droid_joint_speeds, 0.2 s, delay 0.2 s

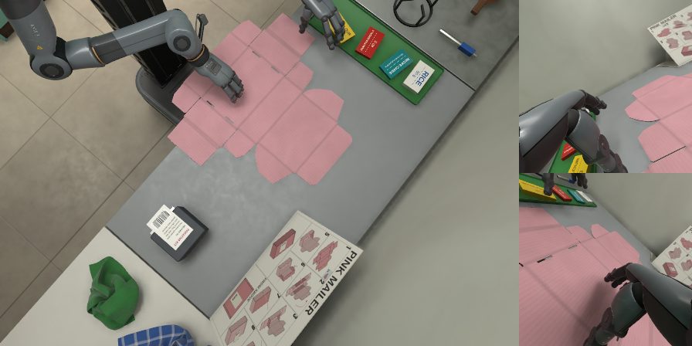R joints 0 27 -54 117 -11 -73 54, 412 -46 47, -5 0 -100, 99 14 -5, 96, tips 17 -13 122, 29 106 123, 6 107 124, -18 107 121. L joints 5 60 -43 109 -14 -31 89, 558 231 107, 34 -20 -92, -94 -3 -34, 96, tips 17 13 122, 29 -106 123, 6 -106 125, -18 -107 121. Torso joints 805. Base. Camera 767 -300 1011, -8 11 -99, 77 64 1

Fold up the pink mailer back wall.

[0.00, -0.04, -0.04, -0.18, -0.05, 0.15, 0.07, 0.00, 0.000, 0.000, 0.000, 0.000, 0.000, 0.000, 0.000, 0.000, 0.000, 0.000, 0.000, 0.000, 0.24, -0.01, -0.01, -0.46, 0.49, 0.87, 0.07, 0.00, 0.000, 0.000, 0.000, 0.000, 0.000, 0.000, 0.000, 0.000, 0.000, 0.000, 0.000, 0.000, 0.000, 0.000, 0.000, 0.00]
